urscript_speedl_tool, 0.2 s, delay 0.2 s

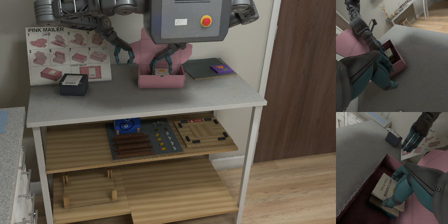R -5 769 1897, 1 100 -1, -100 1 -8, 69, tips 15 4 125, 20 89 126, 4 89 126, -12 88 122. L -202 708 1849, 0 100 1, -99 0 -11, 32, tips 15 -23 124, 21 -71 125, 4 -70 125, -13 -71 122. Base. Camera 1732, 2 47 88, 100 -4 0

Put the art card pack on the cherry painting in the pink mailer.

speedl(in_tool([0.000, 0.000, 0.000, 0.00, 0.00, 0.00]), a=5) # right
rq_move(58) # right
set_thumb([0.001, -0.044, 0.000]) # right
set_index([0.000, 0.026, -0.001]) # right
set_middle([-0.001, 0.029, -0.001]) # right
set_ring([0.000, 0.025, 0.000]) # right
speedl(in_tool([0.000, 0.000, 0.000, 0.00, 0.00, 0.00]), a=5) # left
rq_move(169) # left
set_thumb([0.000, 0.000, 0.000]) # left
set_index([0.000, 0.000, 0.000]) # left
set_middle([0.000, 0.000, 0.000]) # left
set_ring([0.000, 0.000, 0.000]) # left
set_base([0.000, 0.000, 0.00])
